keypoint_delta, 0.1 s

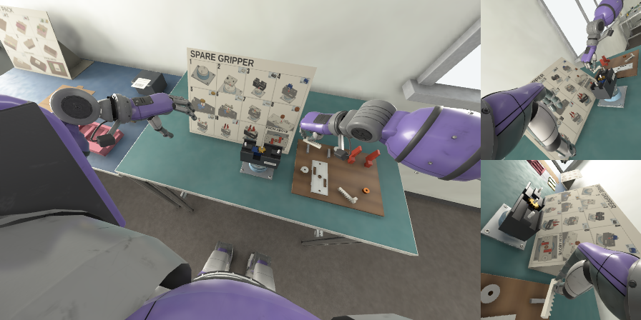R 237 457 346, 22 95 23, -75 1 66, 0, tips 15 38 124, 17 55 126, 7 44 64, -10 42 57. L -179 375 328, 29 94 19, -77 35 -53, 74, tips 15 -2 125, 21 -91 126, 4 -92 125, -13 -92 122. Base. Head 15 61. Camera 1402, 0 87 48, 100 0 0

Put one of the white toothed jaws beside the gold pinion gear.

R448469479499500504496500500t502512496i502487495m500501498r500501499 L500500500503499502496502497t501500500i500499500m500500500r500500500 B500500500
